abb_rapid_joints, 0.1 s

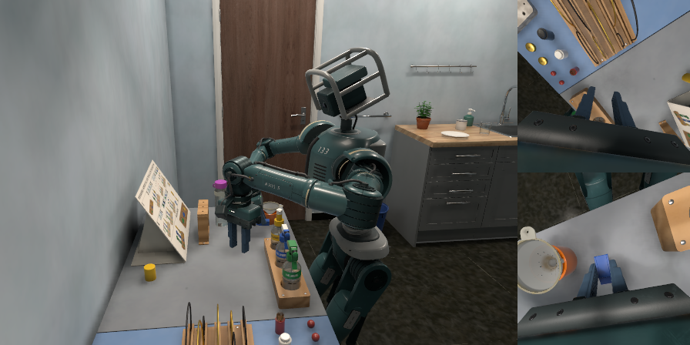R joints 64 53 -85 122 -92 89 -104, 285 -182 54, -33 5 -94, 13 99 0, 22. L joints 115 68 -105 107 101 -95 82, 420 340 247, 0 0 -100, 70 -72 0, 32. Torso joints 446. Base. Camera 475 1206 753, -11 -94 -33, -99 12 1
T_ROB_R: MoveAbsJ [64.1,53.0,-85.1,122.5,-92.5,89.3,-103.8], vmax, fine, tool0;
T_ROB_R: g_MoveTo 21.7;
T_ROB_L: MoveAbsJ [115.1,68.0,-104.9,106.7,101.4,-95.4,82.2], vmax, fine, tool0;
T_ROB_L: g_MoveTo 31.5;
Set_torso [445.6];
Set_base [0.0,0.0,0.0];

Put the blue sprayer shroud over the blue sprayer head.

T_ROB_R: MoveAbsJ [67.3,46.7,-82.1,122.1,-89.5,91.1,-91.0], vmax, fine, tool0;
T_ROB_R: g_MoveTo 15.0;
Set_base [0.0,-0.1,0.0];
